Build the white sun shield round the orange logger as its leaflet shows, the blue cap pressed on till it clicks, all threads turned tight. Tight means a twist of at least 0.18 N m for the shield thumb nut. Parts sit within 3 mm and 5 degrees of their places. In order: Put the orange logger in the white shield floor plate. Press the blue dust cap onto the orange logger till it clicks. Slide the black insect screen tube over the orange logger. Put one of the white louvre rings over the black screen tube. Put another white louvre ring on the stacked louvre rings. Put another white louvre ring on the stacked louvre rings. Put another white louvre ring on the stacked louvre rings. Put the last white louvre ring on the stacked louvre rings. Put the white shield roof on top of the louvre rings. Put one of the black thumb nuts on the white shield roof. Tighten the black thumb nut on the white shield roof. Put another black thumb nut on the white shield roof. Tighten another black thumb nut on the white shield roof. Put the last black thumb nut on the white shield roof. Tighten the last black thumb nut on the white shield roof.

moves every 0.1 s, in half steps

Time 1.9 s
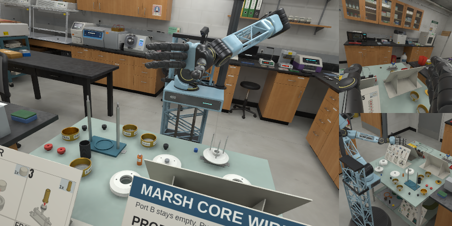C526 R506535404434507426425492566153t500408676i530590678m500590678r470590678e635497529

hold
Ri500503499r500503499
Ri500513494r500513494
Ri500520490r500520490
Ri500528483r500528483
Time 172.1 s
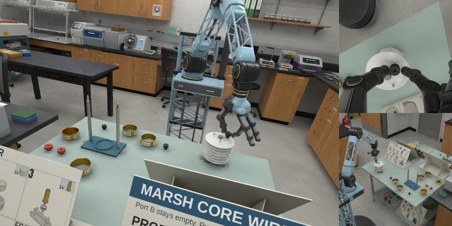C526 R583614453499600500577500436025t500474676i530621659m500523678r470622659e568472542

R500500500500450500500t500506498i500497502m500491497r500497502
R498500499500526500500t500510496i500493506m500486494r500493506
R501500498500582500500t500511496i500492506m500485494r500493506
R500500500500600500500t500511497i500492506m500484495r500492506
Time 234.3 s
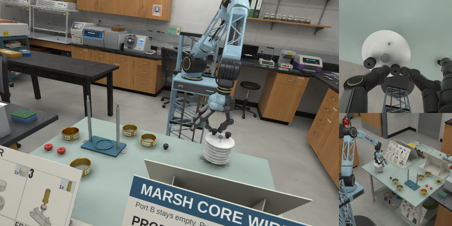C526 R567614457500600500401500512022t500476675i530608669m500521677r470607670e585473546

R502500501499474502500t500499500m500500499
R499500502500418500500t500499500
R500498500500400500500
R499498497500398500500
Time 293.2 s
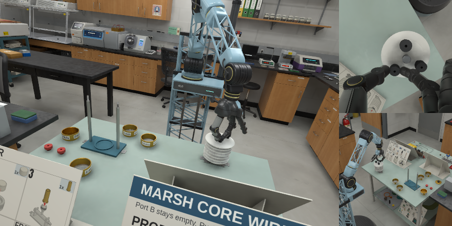C526 R571615442500600500588500548020t500475675i530615665m500519676r470617663e542479533

R502498501500596500500t500511497i500495504m500485495r500492506
R500498500500602500500i500496503m500486495r500492505
R500498500500602500500r500492505
R499498502500602500500i500499501r500492505
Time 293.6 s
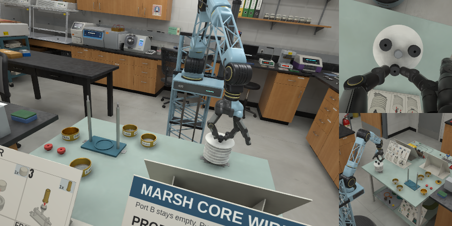C526 R571615442500600500598500480020t500476675i530609669m500519677r470608669e550478534

R499498502500602500500r500492505
R499500502500600500500r500492505
R501500503500600500500t500506498m500491497r500497502
R501498503500600500500t500501500m500498500r500504498
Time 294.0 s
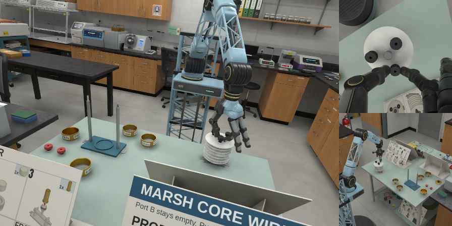C526 R571615442500600500561500421020t500476675i530608670m500520677r470601674e558477535

R501500503500582500500t500499500m500499500r500506496
R499500502500514500500t500498500m500500499
R499500502500444500500m500500499
R497500501500406500500t500498500
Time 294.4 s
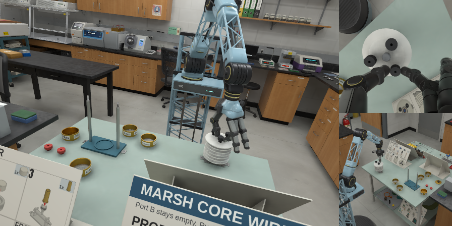C526 R571615442500600500562500422024t500475675i530608670m500522677r470606670e560477535

R499500502500398500500t500499500
R500500500500398500500
R500500500500400500500
R500500500500400500500
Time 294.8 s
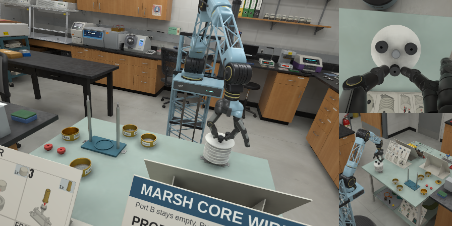C526 R571615442500600500598500482025t500474676i530608670m500522677r470606670e551477534

R499500502500400500500
R500500500500400500500t500499500i500516487m500500501r500518487e467506497
R500500500500400500500t500501500
R500498500500418500500t500506498i500510492m500493498r500511493
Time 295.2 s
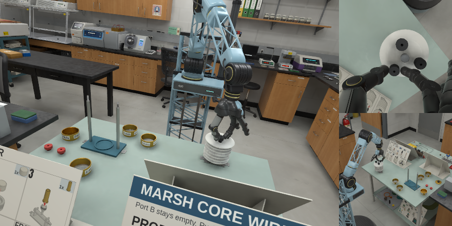C526 R571615442500600500586500551026t500473676i530621660m500522678r470621660e544479533

R500498500500488500500t500510497i500496503m500487495r500494505
R500500500500558500500t500512496i500492506m500485494r500492506
R503500499500596500500i500492506m500485495r500492506
R502498501500602500500t500511497i500492506m500486495r500492505
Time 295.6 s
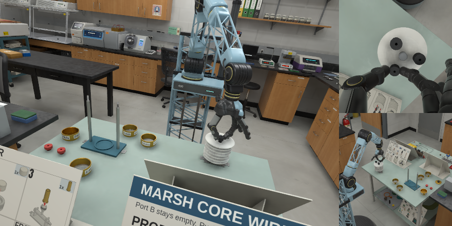C526 R571615442500600500599500515020t500475675i530614665m500519677r470614666e546478533

R500498500500602500500i500492505r500492505
R500500500500600500500i500492505r500492505
R500500500500600500500i500492505r500492505
R499500502500600500500i500492505r500492505
